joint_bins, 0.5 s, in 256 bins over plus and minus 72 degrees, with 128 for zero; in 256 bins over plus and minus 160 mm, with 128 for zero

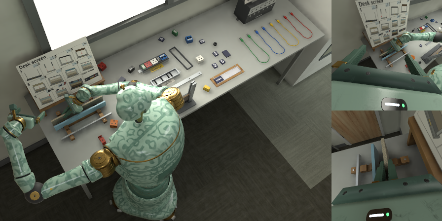R joints 64 2 -68 59 -114 50 -53, 579 140 816, 18 76 -63, 97 -24 -1, 10. L joints 83 72 -42 102 -93 89 -49, 519 309 1172, 45 -65 -61, -82 -57 0, 110. Torso joints 278. Base. Camera -378 479 2642, 26 -39 -88, -73 -68 8

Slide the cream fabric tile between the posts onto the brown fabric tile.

140 141 127 151 132 145 129 1 128 128 128 128 128 128 128 255 128 128 128 128
